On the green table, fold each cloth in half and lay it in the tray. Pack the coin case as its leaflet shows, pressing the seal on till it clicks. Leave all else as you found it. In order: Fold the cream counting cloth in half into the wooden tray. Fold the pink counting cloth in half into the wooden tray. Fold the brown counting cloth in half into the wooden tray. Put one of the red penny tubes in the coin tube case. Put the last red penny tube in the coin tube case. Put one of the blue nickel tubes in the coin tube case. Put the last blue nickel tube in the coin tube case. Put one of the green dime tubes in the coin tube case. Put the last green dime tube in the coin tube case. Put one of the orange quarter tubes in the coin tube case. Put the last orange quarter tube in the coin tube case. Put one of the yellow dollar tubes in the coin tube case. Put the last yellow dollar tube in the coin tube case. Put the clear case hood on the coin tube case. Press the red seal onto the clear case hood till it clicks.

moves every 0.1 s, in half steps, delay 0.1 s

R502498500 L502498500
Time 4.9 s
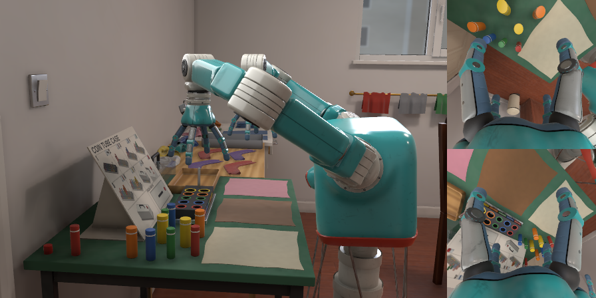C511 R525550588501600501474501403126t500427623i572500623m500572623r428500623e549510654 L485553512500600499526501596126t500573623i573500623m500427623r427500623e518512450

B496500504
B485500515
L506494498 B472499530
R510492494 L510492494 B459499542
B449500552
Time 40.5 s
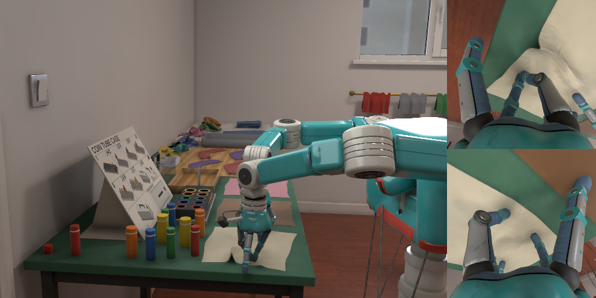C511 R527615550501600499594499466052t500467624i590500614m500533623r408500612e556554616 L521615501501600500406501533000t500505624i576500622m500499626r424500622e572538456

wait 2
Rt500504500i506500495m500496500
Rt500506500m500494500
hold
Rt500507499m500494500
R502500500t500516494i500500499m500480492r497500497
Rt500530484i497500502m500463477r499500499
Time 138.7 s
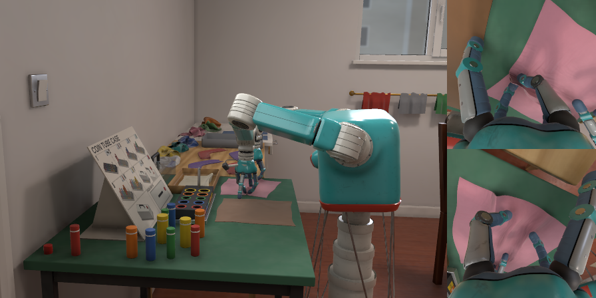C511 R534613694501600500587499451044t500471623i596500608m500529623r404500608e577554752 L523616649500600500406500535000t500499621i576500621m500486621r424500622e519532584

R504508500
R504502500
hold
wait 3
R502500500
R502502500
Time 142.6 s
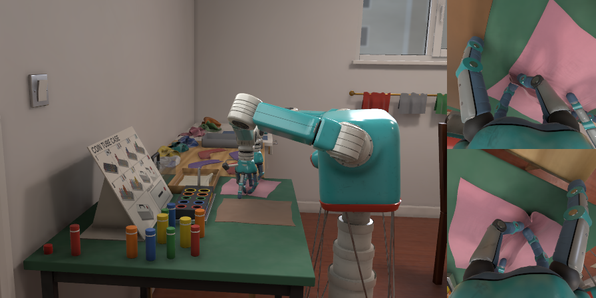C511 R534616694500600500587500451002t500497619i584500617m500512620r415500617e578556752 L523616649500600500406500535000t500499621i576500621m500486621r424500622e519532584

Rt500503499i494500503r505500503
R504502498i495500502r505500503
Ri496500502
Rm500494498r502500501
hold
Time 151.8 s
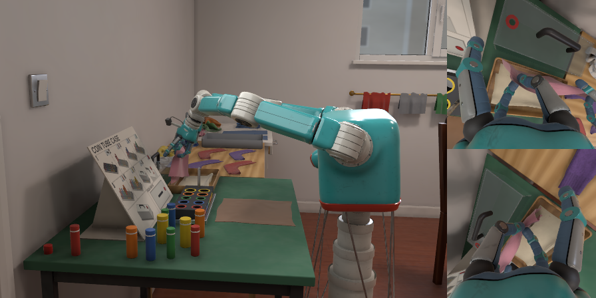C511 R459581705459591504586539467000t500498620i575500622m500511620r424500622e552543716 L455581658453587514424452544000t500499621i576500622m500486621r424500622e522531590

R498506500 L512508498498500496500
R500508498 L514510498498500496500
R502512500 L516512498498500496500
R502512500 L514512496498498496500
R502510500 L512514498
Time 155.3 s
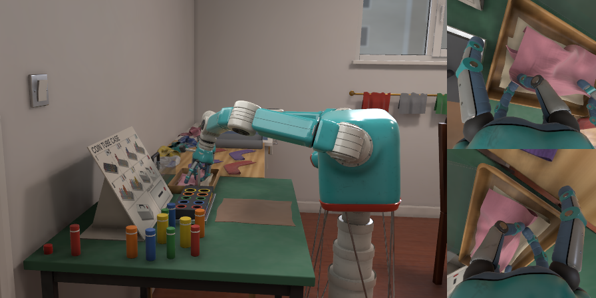C511 R479606704481598502592518466000t500498620i575500622m500511620r424500622e557554728 L475605656473596508416472547000t500499621i576500622m500486621r424500622e519538587

R504498500
hold
hold
hold
R502498500 L502498500
R506500500
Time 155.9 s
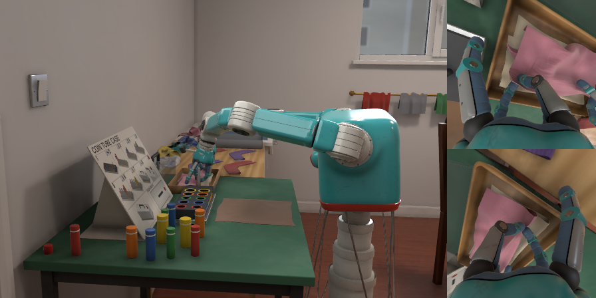C511 R480607704482598502592517466000t500498620i575500622m500511620r424500622e557555729 L476605656473596508416473546000t500499621i576500622m500486621r424500622e519538587

R508500502 L504498500e504494502
R510500502e502496508 L506498498
R508500500
R506498500 L504496498
hold
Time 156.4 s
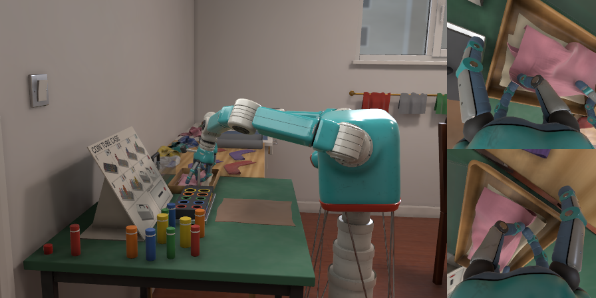C511 R481607704482598502592517466000t500498620i575500622m500511620r424500622e558554731 L476605655473596508416473546000t500499621i576500622m500486621r424500622e519536587

R502498502
hold
hold
hold
Rt500512490i505500498m500479485r496500498 Lt500490491i504500498m500520488r496500498
Rt500496499i511500494m500494497r488500494 Lt500508499i513500493m500505497r487500492
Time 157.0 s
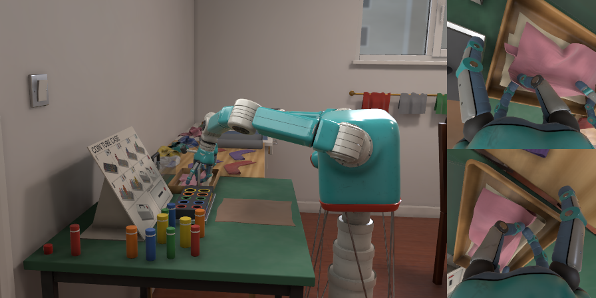C511 R482608704482598502592517466000t500498620i575500622m500511620r424500622e559555731 L476606655473596508416473546000t500499621i576500621m500486621r424500622e519537587

Rt500482503i516500491m500509503r484500491 Lt500522501i514500492m500492501r485500491
Rt500480504i514500491m500512504r487500491 Lt500524502i515500490m500488503r487500492
Ri511500492m500514504 Lt500519502i510500492r489500492
Rt500493501m500507502r497500497 Lt500508501i507500494m500493502
Rt500499500r496500497
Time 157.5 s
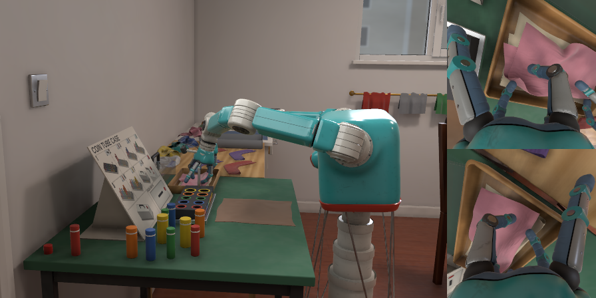C511 R482608704482598502592517466029t500478623i592500612m500521623r410500614e559555731 L476606655473596508416473546033t500524623i593500611m500477623r407500611e519537587

Ri503500497 Lt500499500
Ri503500497
Rr497500497
Rr497500497
Rr497500497
hold
R506492500500500498500r497500497 L508494502
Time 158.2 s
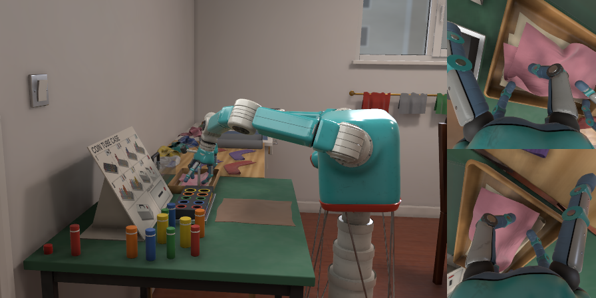C511 R482608704482598502592517466030t500478623i593500611m500522623r407500612e559555731 L476606655473596508416473546034t500524623i596500608m500476623r405500609e519537587

R512488502r497500497 L514490502
R516480504500500498500 L520484504498502498500
R518476506498500498500 L522480504498502496500
R516474504498500498500 L522476506
R516472504500500498500 L518474504500500498500
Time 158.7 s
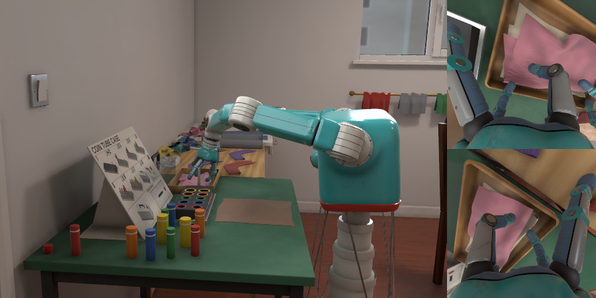C511 R484605705484599501593516466030t500478623i593500611m500522623r407500612e560553733 L480603656475597507416475547034t500524623i596500608m500476623r405500609e519534587

R514470504500500498500 L514472504
R512468506500500498500 L510470504500500498500
R512468504 L510466504
R512468502500500498500 L512466504
R512468502 L512470502498500498500
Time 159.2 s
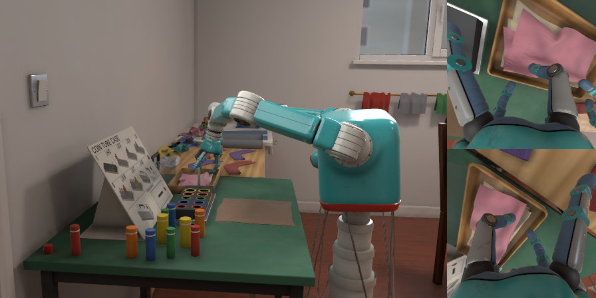C511 R488597706485599501593514466030t500478623i593500611m500522623r408500612e562549736 L483596658477597507415476547034t500524623i596500608m500476623r405500609e520530587

R512470502 L512472500
R514470500 L514472500500500498500
R516470498 L516472500
R516470498 L516474498500500498500
R516472498 L516476498
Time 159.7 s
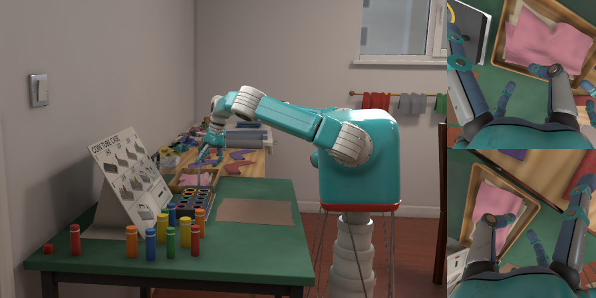C511 R491589707486599501593514466030t500478623i593500611m500522623r408500612e563546738 L487589658478597507415478548034t500524623i596500608m500476623r405500609e521526587

R516476498 L514480498
R512480498 L512484498
R508488498 L508490498
hold
hold
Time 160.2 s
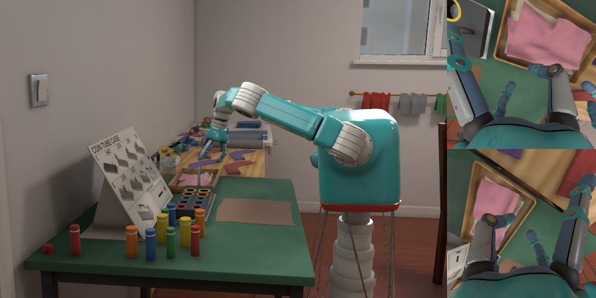C511 R494585706486599501593514466030t500478623i593500611m500522623r408500612e565544739 L490585658479597507415478548034t500524623i596500608m500476623r405500609e522523586

hold
R512496496500500498500t500493500m500507500 L490498508504494498500
R522494494500500496500t500490500m500510500 L478498518510490496500
R534494490498500494500 L466500528516486494500
R542494486498500494500e514494516 L460502532520482494500
R546494484500500494500e516488516 L460504532522480494500
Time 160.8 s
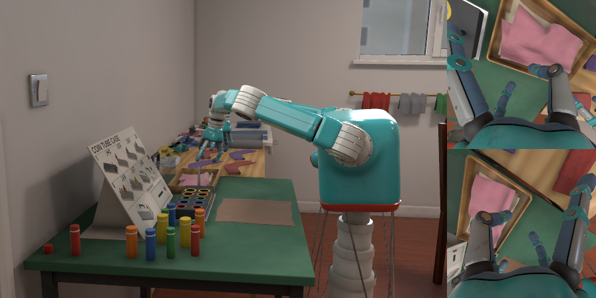C511 R498585705489599501593511466046t500470623i593500611m500529623r408500612e566544741 L485585661481597512411478540034t500524623i596500608m500476623r405500609e522527588

R552494478500496492500r495500495e514494514 L456504528522476494500r501500501
R564498465498488488500r493500494e510500512 L442500522524466496500r501500501
R500498498500498500500r491500492 L502496498500500500500r501500501
R492498498502490502500r489500491 L502490492494498500500r503500503
Rr492500493
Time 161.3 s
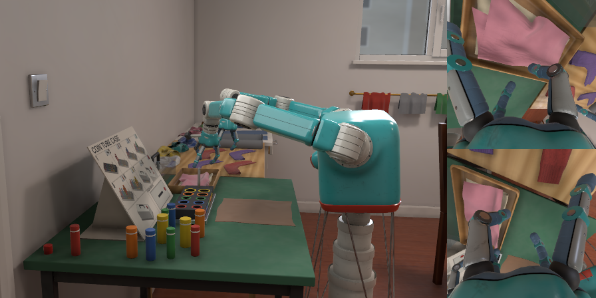C511 R503583706492600501586507450050t500468623i593500611m500532623r410500614e568542743 L483588667485595526413475542034t500524623i596500608m500476623r402500607e520532587

Rr496500496
L498494498
hold
R502496500500500500500 L502496500500500500500
Rr501500501 L500498500500498500500
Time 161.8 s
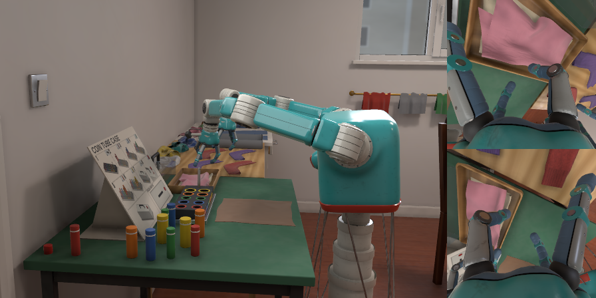C511 R503583706490599502588510454050t500468623i593500611m500532623r404500608e569542743 L484588667487597522410479539034t500524623i596500608m500476623r404500608e521533590

L500498498500498500500
R502498498
hold
Lr501500500
R502498500 L500496498500498500500
R502498504r499500500 L500496498500496500500r499500499
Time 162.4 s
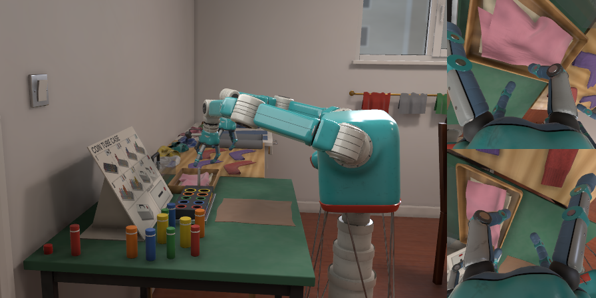C511 R503583706490599502588510454050t500468623i593500611m500532623r404500609e569542743 L484589667487597522410479539034t500524623i596500608m500476623r404500609e521533590

R500496510
R500496512 L500496500
R500498512r499500499
R498498512r499500499
R498496512r499500499 Lr501500501
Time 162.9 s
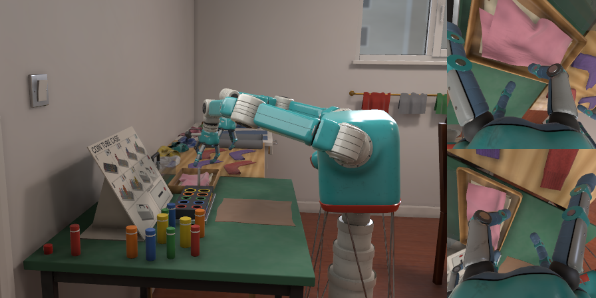C511 R502583708490599502588510454050t500468623i593500611m500532623r404500609e569542744 L483588667486597522410479537034t500524623i596500608m500476623r403500607e521532590

R500496510
R502496510
R500496512
R500496512r499500499
R502498510
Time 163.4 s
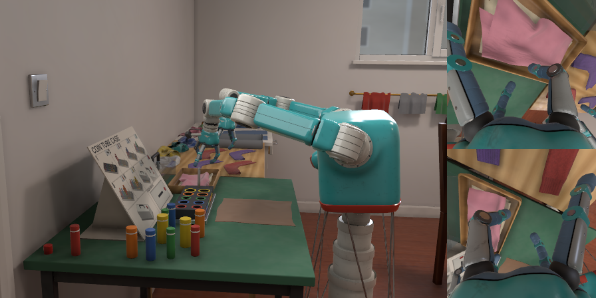C511 R502583712490599502588510454050t500468623i593500611m500532623r404500609e570542745 L483589667486597522410479537034t500524623i596500608m500476623r404500608e521533590

R502498510
R502496510 L502496500
R502496512
R502496512
R502496512
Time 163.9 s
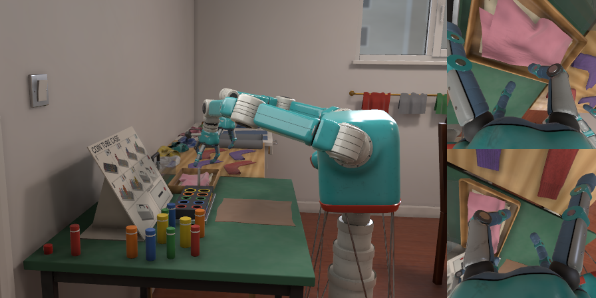C511 R502583715490599502588510454050t500468623i593500611m500532623r405500609e571542746 L483589667486597522410479537034t500524623i596500608m500476623r404500608e521533590

R502496510
R502498510
R502498510
R502498512
R504496512
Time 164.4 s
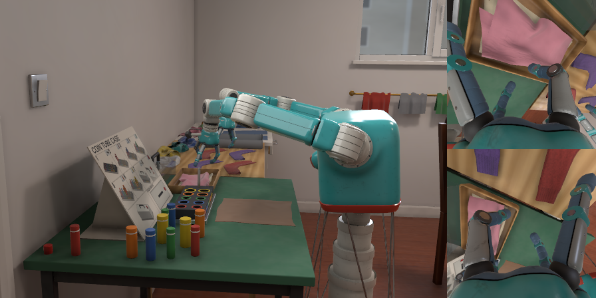C511 R502583718490599502588510454050t500468623i593500611m500532623r405500609e572542747 L483588667486597522410479537034t500524623i596500608m500476623r404500608e521533590

R504496510
R504496510
R504498512
R504498512
R504496510
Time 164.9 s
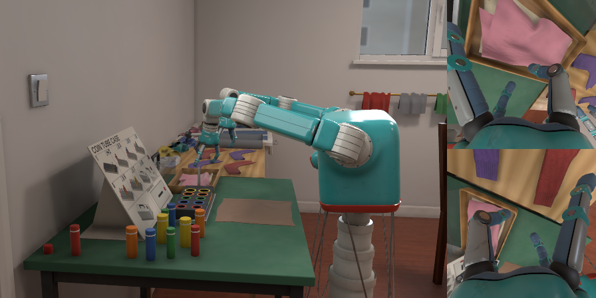C511 R502583721490599502588510454050t500468623i593500611m500532623r405500609e574542748 L483588667486597522410479537034t500524623i596500608m500476623r404500608e521533590

R504496506
hold
hold
L500498500
L492498502504496500500
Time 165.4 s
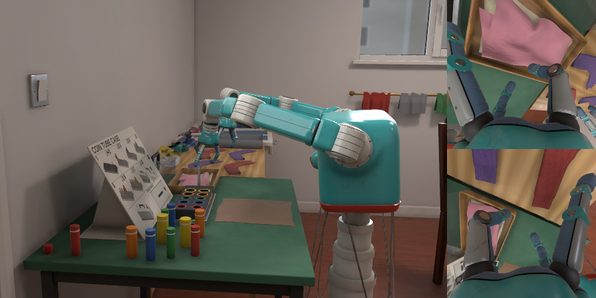C511 R503583723490599502588510454050t500468623i593500611m500532623r405500609e574542749 L483588667486597522410479537034t500524623i596500608m500476623r404500608e521533590

L482498506508490498500
L472500510512482496500
L468506512514478496500
L470510510516478496500
L472510508518478496500
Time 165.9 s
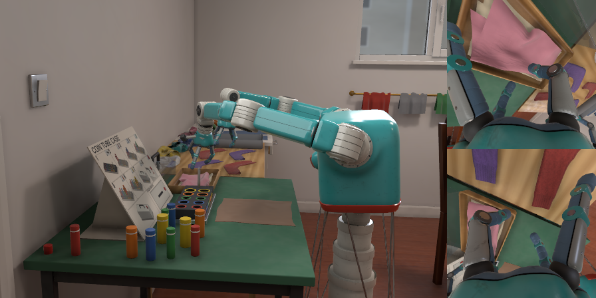C511 R503583723490599502588510454050t500468623i593500611m500532623r405500609e574542749 L477590670486595529405479522034t500524623i596500608m500476623r404500608e521536592

L478512506518478496500
L482516504516478496500
L490520504512484498500
L494526502508490498500
L496534500
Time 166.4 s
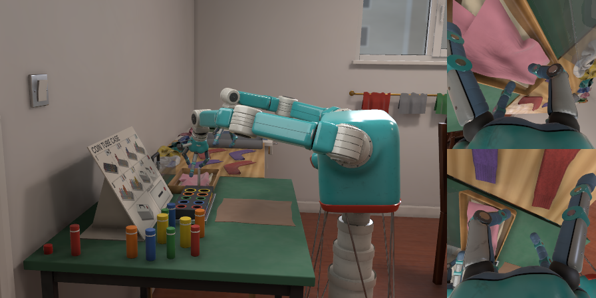C511 R503583723490599502588510454050t500468623i593500611m500532623r405500609e574542749 L472595672483590539402480502034t500524623i596500608m500476623r404500608e519541590

L496542498500498500500
L498538498
L500530500
L502516500
hold
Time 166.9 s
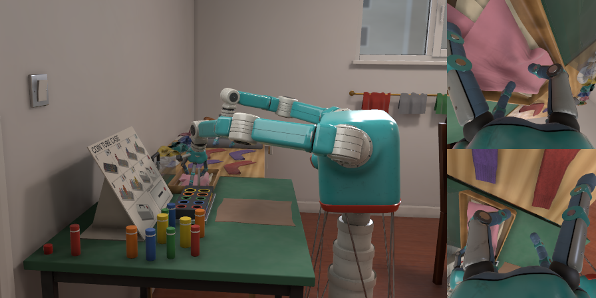C511 R503583723490599502588510454050t500468623i593500611m500532623r405500609e574542749 L471605672483590540402481501034t500524623i596500608m500476623r404500608e519547590

L502496498
hold
hold
L502500500
L502502500
L502504500
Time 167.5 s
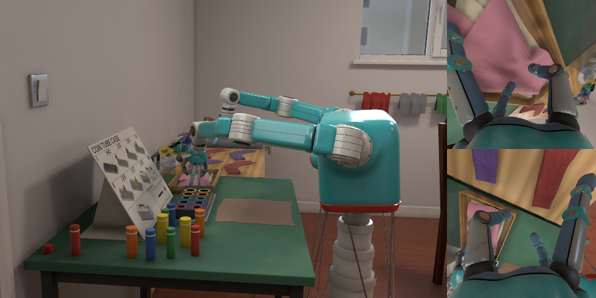C511 R503583723490599502588510454050t500468623i593500611m500532623r405500609e574542749 L471605672482590540402481501034t500524623i596500608m500476623r404500608e519547590

L500504498
L502504498
L502504500
L502504500
L502504500
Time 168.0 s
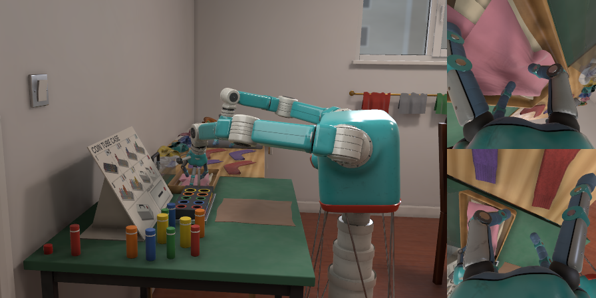C511 R503583723490599502588510454050t500468623i593500611m500532623r405500609e574542749 L471607672482590540402481501034t500524623i596500608m500476623r404500608e519548590

hold
L502496500
hold
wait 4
L500496500
L496496500
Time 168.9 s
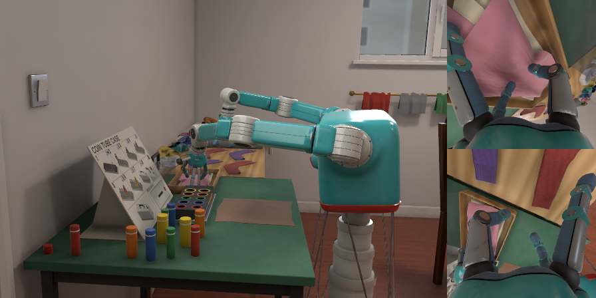C511 R503583723490599502588510454050t500468623i593500611m500532623r405500609e574542749 L471608672482590539402481501034t500524623i596500608m500476623r404500608e519548591

L494496500
L494496500
L494496500
L492496500
L492496500
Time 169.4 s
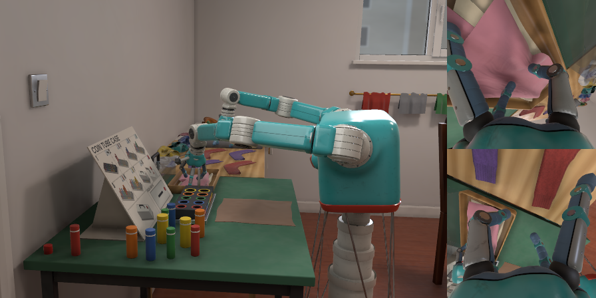C511 R503583723490599502588510454050t500468623i593500611m500532623r405500609e574542749 L469608672483590539402481501034t500524623i596500608m500476623r404500608e520549592

L492496500
hold
hold
hold
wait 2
L500496498
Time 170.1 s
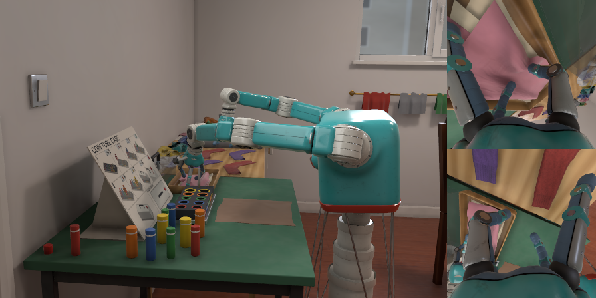C511 R503583723490599502588510454050t500468623i593500611m500532623r405500609e574542749 L467608672483590540402481501034t500524623i596500608m500476623r404500608e520550594

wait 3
L502498500
L500500500
L498500500
L496498500
L494498500
L492498500
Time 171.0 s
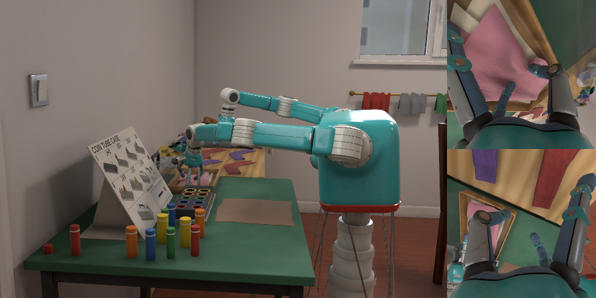C511 R503583723490599502588510454050t500468623i593500611m500532623r405500609e574542749 L466608672483590539402481501034t500524623i596500608m500476623r404500608e521551595

L492496502
L492496502
hold
hold
hold
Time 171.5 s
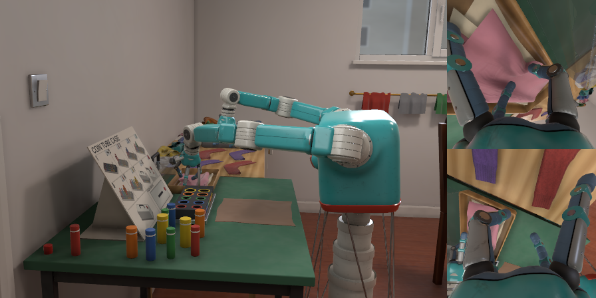C511 R503583723490599502588510454050t500468623i593500611m500532623r405500609e574542749 L464608672483590539402481501034t500524623i596500608m500476623r404500608e524553599

L502492498
L502488500
L502484500
L504482502502500500500
L504484502
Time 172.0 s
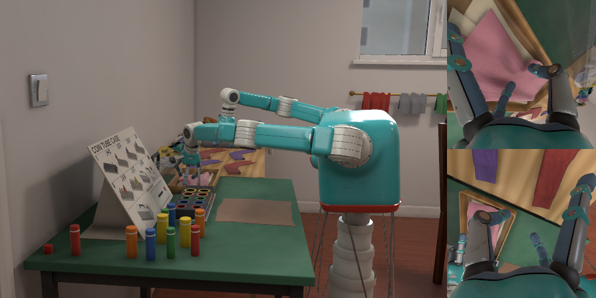C511 R503583723490599502588510454050t500468623i593500611m500532623r405500609e574542749 L464606672483590540402481501034t500524623i596500608m500476623r404500608e523552599

L506488502
L508492506
L508494510
L512494514
L512494514
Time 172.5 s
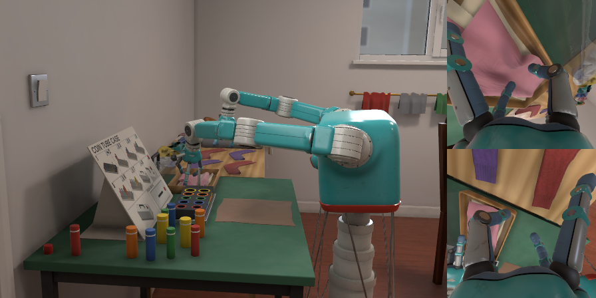C511 R503583722490599502588510454050t500468623i593500611m500532623r405500609e574542749 L465604674483590540402481501034t500524623i596500608m500476623r404500608e523551599

L512496514
L510498514
L510498512
L512500510
L512504510
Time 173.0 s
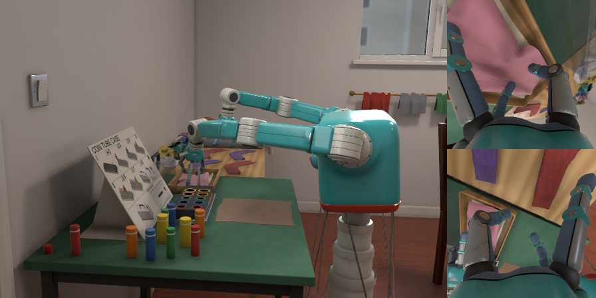C511 R503583723490599502588510454050t500468623i593500611m500532623r405500609e574542749 L468604678483590540402481501034t500524623i596500608m500476623r404500608e526551602

L510506510
L510508506
L512508500
L512506498
L512502496
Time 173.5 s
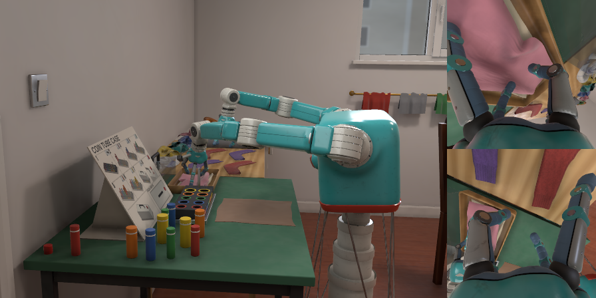C511 R503583723490599502588510454050t500468623i593500611m500532623r405500609e574542749 L470606680483590540402481501034t500524623i596500608m500476623r404500608e525552602

L514500496
L514496494
L516496494
L516496494
L516498494
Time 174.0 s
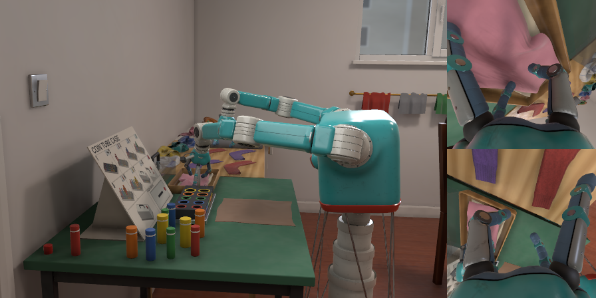C511 R503583723490599502588510454050t500468623i593500611m500532623r405500609e574542749 L474607678482590540402481501034t500524623i596500608m500476623r404500608e522549597

L516498492
L514496492
L514496492
L514496492
L512496492
